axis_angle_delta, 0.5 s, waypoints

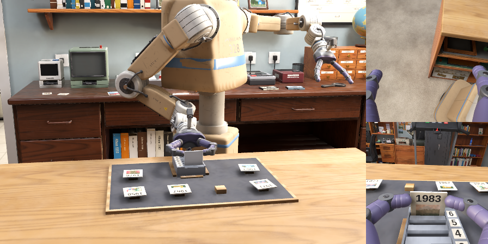R 116 -510 905, 47 -88 -8, -88 -47 0, 43, tips 0 -28 130, 0 31 131. L 429 188 1023, 40 -61 -68, -78 -62 10, 126, tips 0 75 146, 0 -74 147. Base. Camera 465 -1478 1256, -35 90 -25, 93 37 0

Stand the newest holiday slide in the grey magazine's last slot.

right position: 0.1 0.0 -1.3; rotation: 0.82 0.54 -0.20 0.1; gripper: 2.7; thumb: 0.0 0.4 -0.1; index: 0.0 -0.7 -0.2
left position: 0.0 0.0 0.0; rotation: 0.57 -0.82 -0.02 0.1
base: 0.0 0.0 0.0
